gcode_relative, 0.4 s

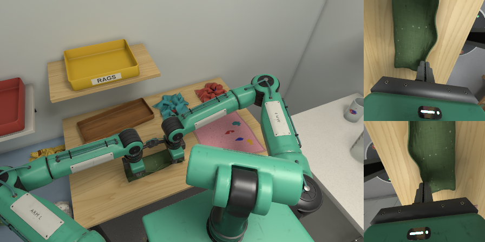R 455 -34 54, 1 0 -100, 100 0 1, 2. L 454 122 57, 0 0 -100, -100 0 0, 2. Base. Camera -68 157 921, 61 -27 -74, -39 -92 1

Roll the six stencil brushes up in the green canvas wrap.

T1 G91 G1 X21.6 Y-0.3 Z33.5 A-0.1 B-0.6 C-0.4 S2.9
T2 G91 G1 X23.0 Y-0.5 Z32.7 A-0.1 B-0.7 C0.0 S2.9
